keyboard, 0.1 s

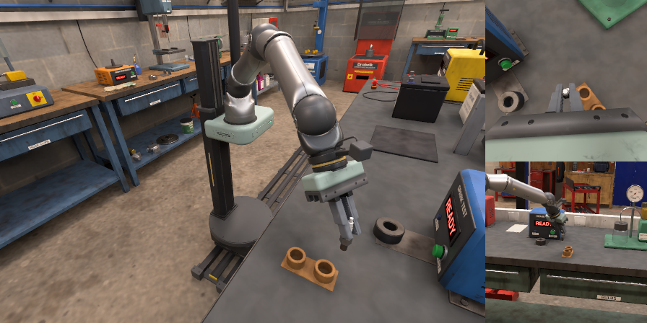R 185 349 304, 26 82 -51, -89 0 -45, 11. Camera 463, -2 53 85, 100 5 0

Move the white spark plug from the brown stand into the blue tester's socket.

> d21 r1 w11 q1 x11
